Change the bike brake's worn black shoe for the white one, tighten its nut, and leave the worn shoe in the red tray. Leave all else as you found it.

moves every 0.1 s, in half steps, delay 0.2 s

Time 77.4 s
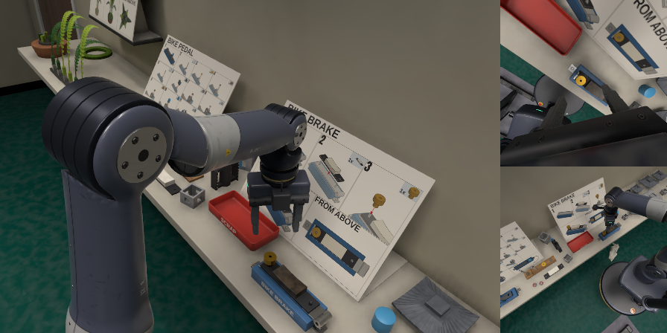C535 R521642394502600499600498493069e470551333

R499536504500510502500
R499520504
hold
hold
hold
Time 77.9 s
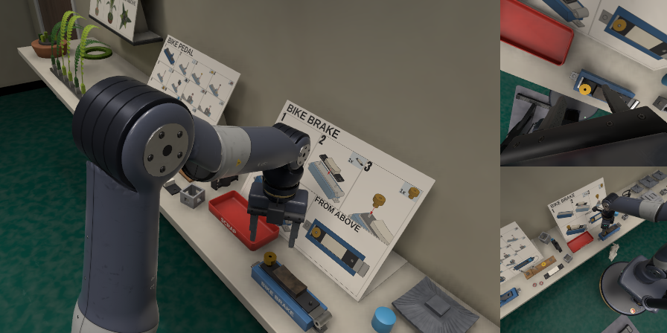C535 R520648396500600500599500484069e473552337

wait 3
R501498498
hold
hold
R500500498
hold
R500502498500500500482
R501516494
R500534490500500500472
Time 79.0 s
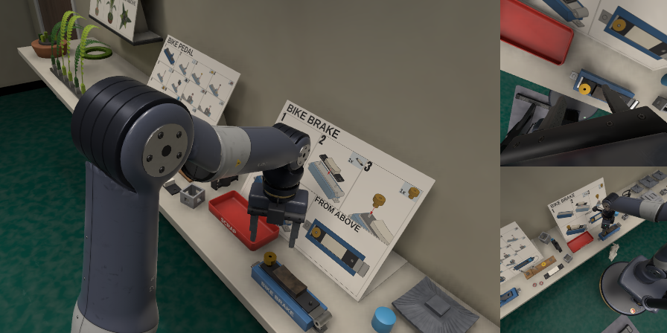C535 R521648395500600500599500484068e473552337

R499544488500502500500
R500544492
R501536496
R500526498
R500514498
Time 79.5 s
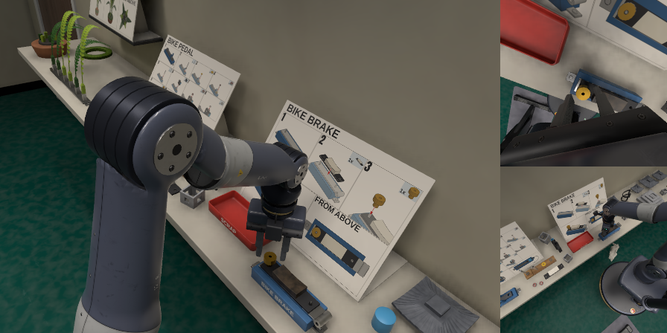C535 R521660393500600500599500484040e476553340

hold
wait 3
R500500498500500500476
hold
R498498499
hold
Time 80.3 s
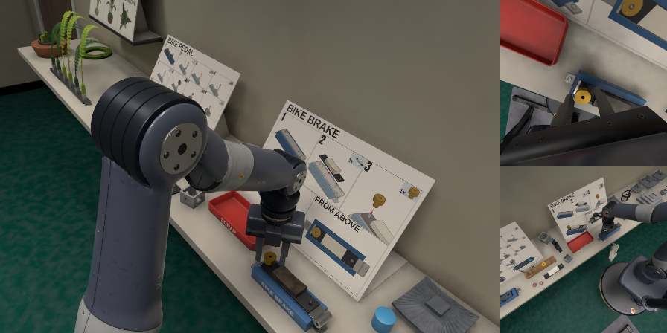C535 R521661393500600500599500484034e477553340

hold
hold
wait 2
R500498500500458502500
R500498500500414502500
R500498500502396501500
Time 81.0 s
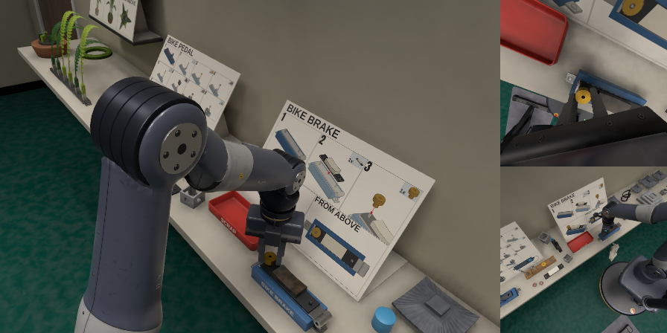C535 R520661393500600500600500506026e477553340

R500498500502396501500
R498498499500398502500
R498498499500396502500
R498498499500394502500
R498498499500394502500
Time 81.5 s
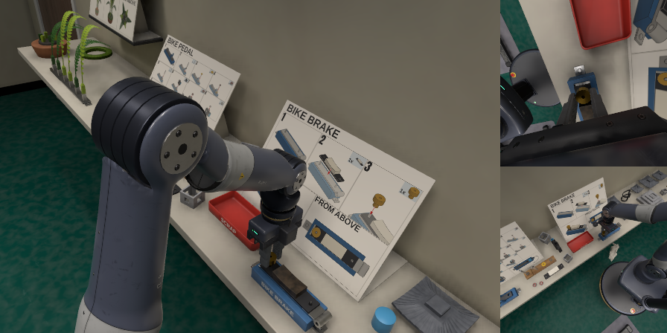C535 R521661393501600500559500581026e477553340

R495498497500396502500
R495498497500396502500
R495498497500394502500
R497498495500394502500
R497498495500396502500
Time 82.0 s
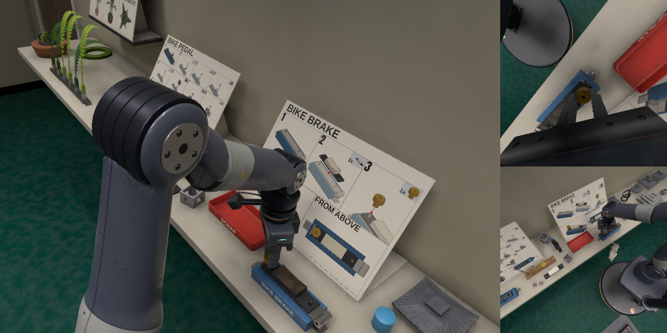C535 R521661394501600500465500594026e477553340

R497498495500396502500
R497498495500394502500
R496498493500394500500
R498498492500396500500
R498498492498396500500
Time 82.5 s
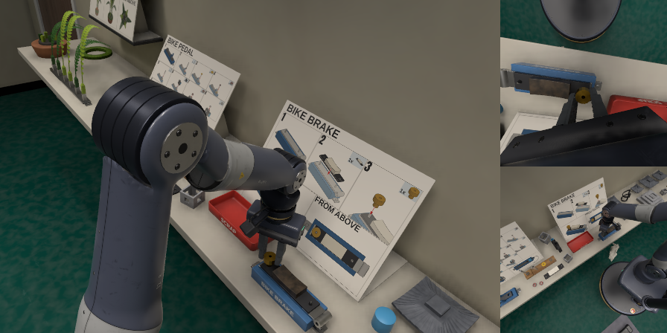C535 R521661394501600501401500513026e476553340

R498498492498396500500
R500498492498396500500
R501498494498396500500
R501498494500394500500
R501498494500396500500
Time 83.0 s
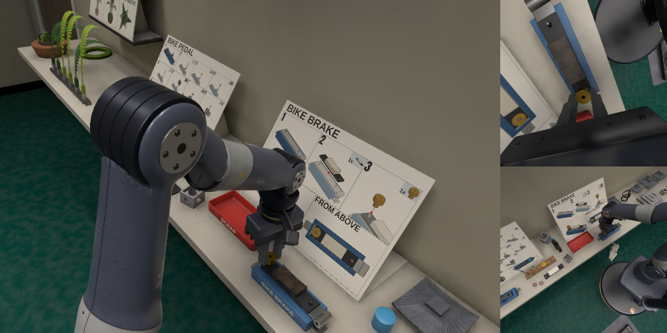C535 R520660394500600501427501431026e476553340

R502498493500398500500
R503498495500394500500
R503498495500394500500
R503498495500394500500
R503498497500402500500
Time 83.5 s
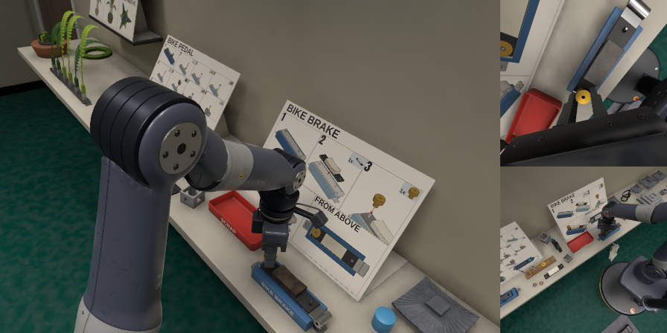C535 R520660394500600500517500401026e477553340

R503498497500440500500
R501500498502480500500
hold
R501500498500500500500
hold
